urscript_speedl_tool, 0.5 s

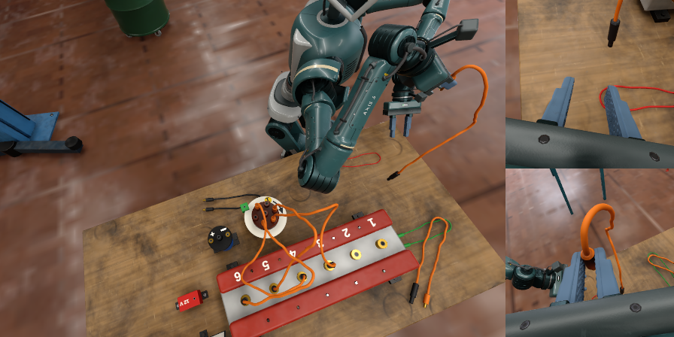R 408 423 408, 84 54 8, 9 0 -100, 14. L 501 787 502, 5 68 -74, -100 7 0, 37. Base. Camera 1711, -6 90 43, 100 7 0

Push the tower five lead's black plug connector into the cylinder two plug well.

speedl(in_tool([0.000, 0.000, 0.000, 0.00, 0.00, 0.00]), a=5) # right
rq_move(254) # right
speedl(in_tool([0.000, 0.000, 0.000, 0.00, 0.00, 0.00]), a=5) # left
rq_move(168) # left
set_base([0.000, 0.000, 0.000])
